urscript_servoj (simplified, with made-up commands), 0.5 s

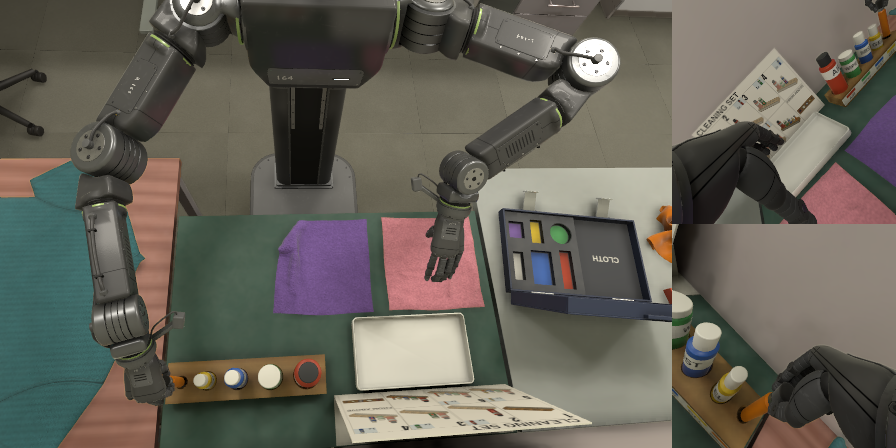R joints 66 37 -65 55 65 -50 9, 699 -298 938, 0 3 -100, 99 13 0, 10, tips 12 24 105, 20 47 106, 5 47 105, -9 36 47, -18 35 43. L joints 102 71 -120 130 -141 52 -108, 475 237 991, 10 -1 -100, -99 14 -10, 81, tips 13 10 103, 18 -89 104, 3 -90 105, -11 -90 102, -24 -88 86. Torso joints 771. Base. Camera 718 -54 1814, -36 11 -93, 5 99 9
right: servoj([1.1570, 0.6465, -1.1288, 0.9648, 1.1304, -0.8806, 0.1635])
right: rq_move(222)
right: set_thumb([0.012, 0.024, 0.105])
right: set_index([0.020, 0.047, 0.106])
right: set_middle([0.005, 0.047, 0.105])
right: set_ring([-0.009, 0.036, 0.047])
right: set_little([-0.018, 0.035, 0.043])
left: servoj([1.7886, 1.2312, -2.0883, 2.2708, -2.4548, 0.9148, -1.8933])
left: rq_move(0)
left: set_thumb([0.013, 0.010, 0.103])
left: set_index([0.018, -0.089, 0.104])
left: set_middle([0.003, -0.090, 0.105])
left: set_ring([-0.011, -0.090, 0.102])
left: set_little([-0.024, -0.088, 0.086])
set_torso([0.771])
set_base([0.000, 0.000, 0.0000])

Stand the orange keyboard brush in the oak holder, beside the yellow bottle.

right: servoj([1.1053, 0.5977, -1.1177, 0.8655, 1.1484, -0.8068, 0.1008])
right: rq_move(255)
right: set_thumb([0.015, 0.043, 0.099])
right: set_index([0.017, 0.035, 0.101])
right: set_middle([0.005, 0.040, 0.101])
right: set_little([-0.018, 0.034, 0.044])
